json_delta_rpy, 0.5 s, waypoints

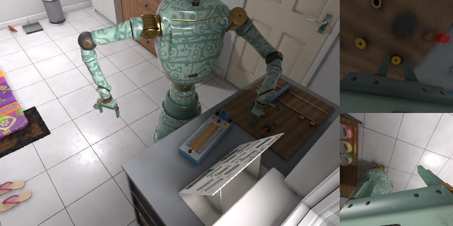R 103 -523 682, 0 0 -100, -56 -83 0, 110. L 471 266 834, 0 0 -100, 67 -75 0, 35. Base. Camera 1175 -427 1798, -65 19 -73, 24 97 3

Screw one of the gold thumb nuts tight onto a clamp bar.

{"right": {"position": {"x": -0.2, "y": -0.1, "z": 0.0}}, "left": {"position": {"x": -0.2, "y": 0.8, "z": -9.4}, "rotation": {"roll": 0.0, "pitch": -0.1, "yaw": 0.0}}, "base": {"forward": -0.1, "left": 0.2, "turn_left": 0.0}}
